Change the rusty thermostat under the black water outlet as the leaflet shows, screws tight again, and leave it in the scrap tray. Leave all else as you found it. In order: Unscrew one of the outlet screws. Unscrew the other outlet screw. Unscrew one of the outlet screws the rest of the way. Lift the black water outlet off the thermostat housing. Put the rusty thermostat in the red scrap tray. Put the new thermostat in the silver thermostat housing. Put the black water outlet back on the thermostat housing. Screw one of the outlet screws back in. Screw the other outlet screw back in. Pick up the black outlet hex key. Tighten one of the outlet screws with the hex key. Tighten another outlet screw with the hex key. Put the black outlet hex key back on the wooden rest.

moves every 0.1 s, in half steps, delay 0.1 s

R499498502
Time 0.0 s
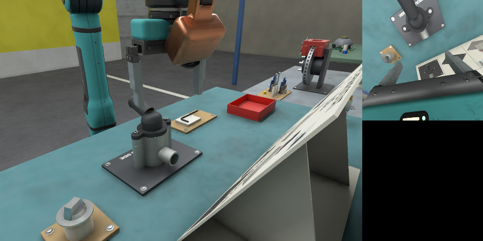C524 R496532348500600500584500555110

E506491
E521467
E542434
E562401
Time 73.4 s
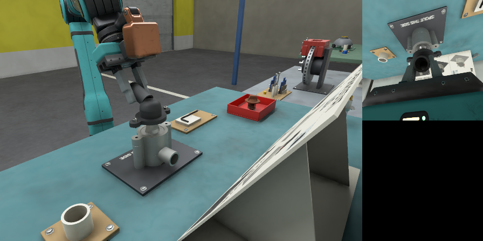C524 R478543373537587467565500576031

R498510501
R498502501
hold
hold
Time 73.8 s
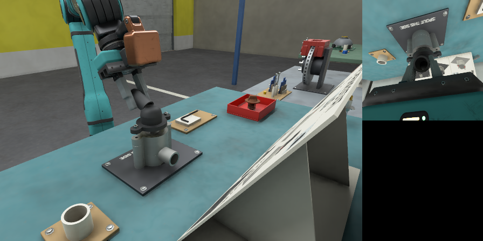C524 R478546373537587467565500576031

hold
hold
R500498503
R500496503
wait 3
R498502501
R498506501500502497500
R500510503
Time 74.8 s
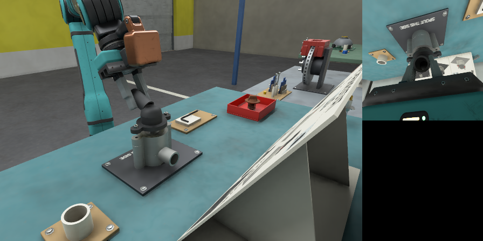C524 R478546373537587467565500576031

R498510504
R498510504
R498508501
R498508501
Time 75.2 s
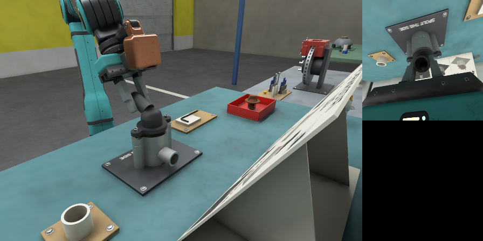C524 R478548373538586467566499575031

R498506501
R498504501
hold
hold
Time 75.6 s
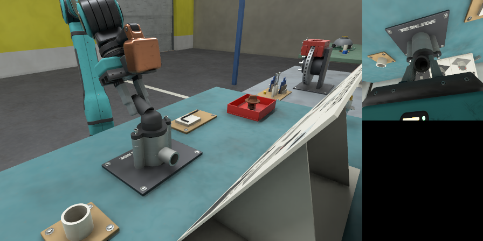C524 R478549373538586467566499575031

R498500501500500500521
hold
hold
hold
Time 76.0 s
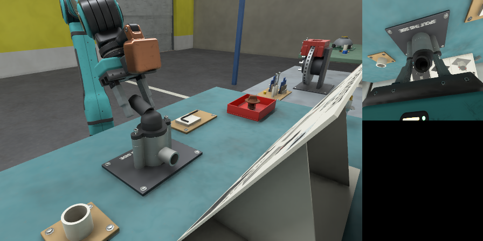C524 R478549373538586467566499575052

R500496500
R500484500
R500468500500500500497
R500440500501500502500
R499418493505500506472
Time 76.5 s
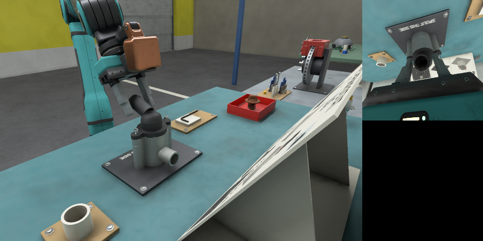C524 R478548373538586467566499575052

R502428469520500523500
R507454441536498541484
R510486420546498553500
R510506414548500559500
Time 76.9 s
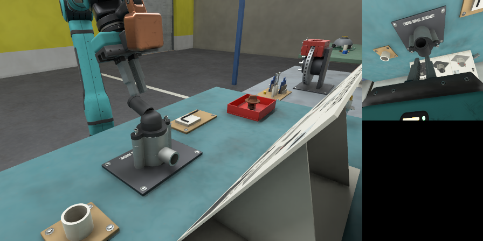C524 R478536369529592475566500575013

R506532431539500548500
R503560458526500533500
R498578483
R497582497
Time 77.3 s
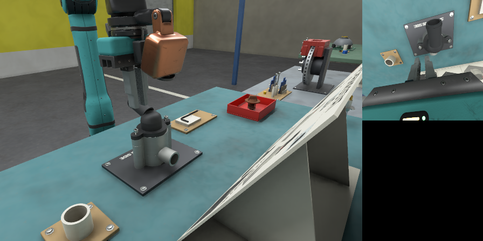C524 R480541357503600498566500576013

R498572501
R500554500
R498532501
hold
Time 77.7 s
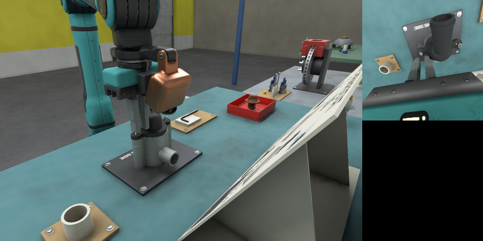C524 R480553357500600500565500576013

hold
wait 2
R498498504
R497498505
R496498514
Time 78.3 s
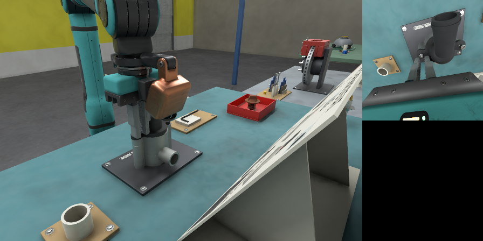C524 R480555357500600500565500576013

R494498521
R485498529
R475498529
R471498525
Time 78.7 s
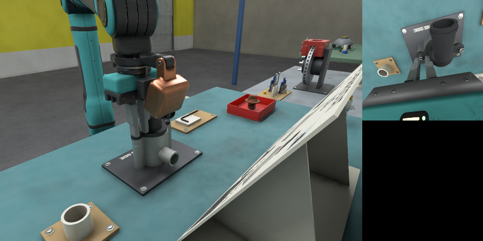C524 R478555359500600499565501576015

R474498512
R486498496
R500498479
R518500472
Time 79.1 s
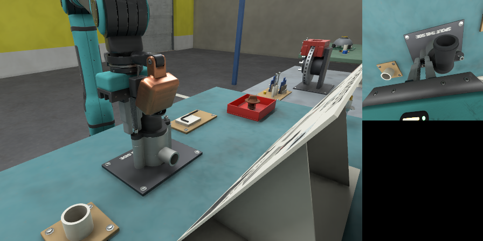C524 R474555361500600499565501576013

R527500474
R528500484
R520498499
R506498516
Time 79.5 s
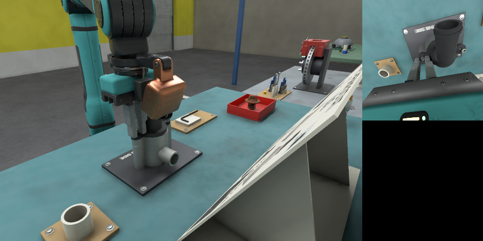C524 R478555357500600500565500576013

R491496529
R475498529
R468498527
R473498515
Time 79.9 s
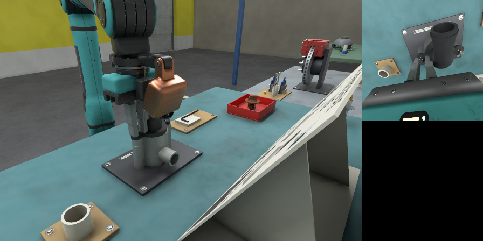C524 R477555359500600499565501576014

R483498499
R500498482
R515498471
R527498474
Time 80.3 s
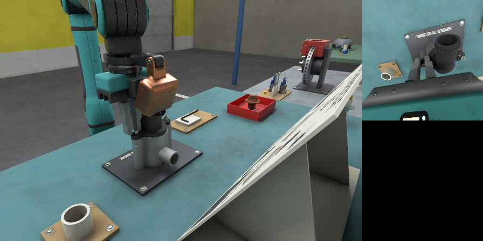C524 R475555360500600500565500576014

R530498480
R520498496
R509498513
R492498528
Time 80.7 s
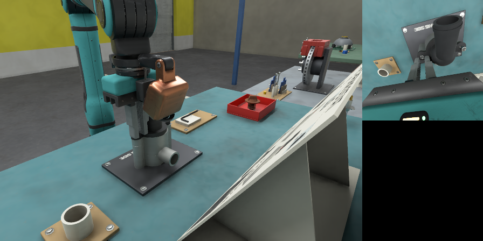C524 R479555357500600500565500576013

R478496532
R471496528
R470498518
R482498500
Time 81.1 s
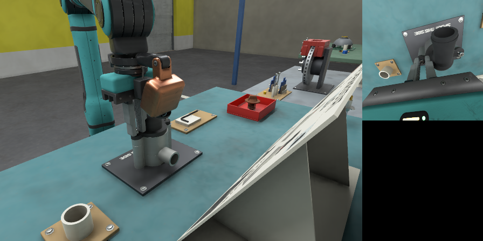C524 R476555360500600499565501576014

R496498483
R513498473
R526498472
R528498481
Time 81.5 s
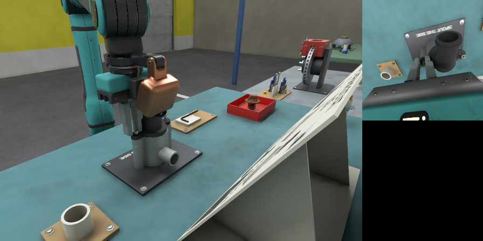C524 R475555360500600500565500576014

R523498493
R510498512
R494498526
R479498531
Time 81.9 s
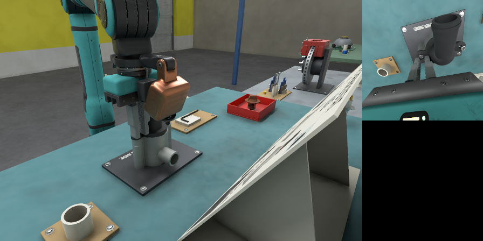C524 R479555357500600500565500576013

R468496530
R472496519
R479496503
R495498485
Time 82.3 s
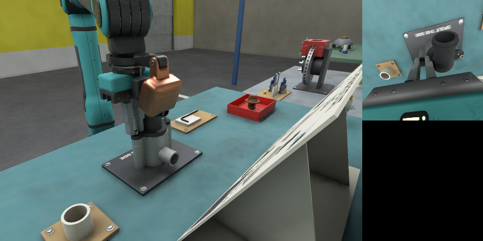C524 R476555361500600499565501576014

R511500472
R525500473
R529500478
R523498493
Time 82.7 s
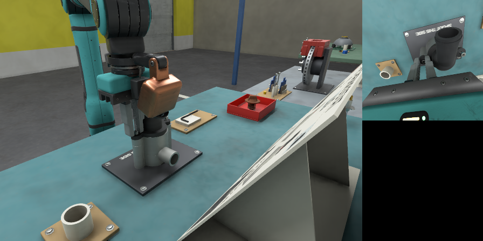C524 R477555359500600500565500576014

R512498508
R497498524
R482498531
R472498529
